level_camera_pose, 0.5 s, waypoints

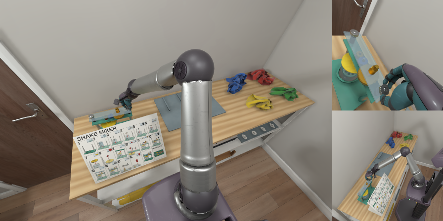R -232 607 557, 0 100 1, -75 -1 66, 22, tips 15 28 125, 24 66 125, 6 63 126, -10 40 66, -21 39 59. Base. Camera 833, 0 75 66, 100 0 0
R442652389500600501425499566022t500500500i500500500m500500500r500500500l500500500 B500500500

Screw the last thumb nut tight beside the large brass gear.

R442652389500600501480499598003t503527490i498486496m499489494r500500495l501501496
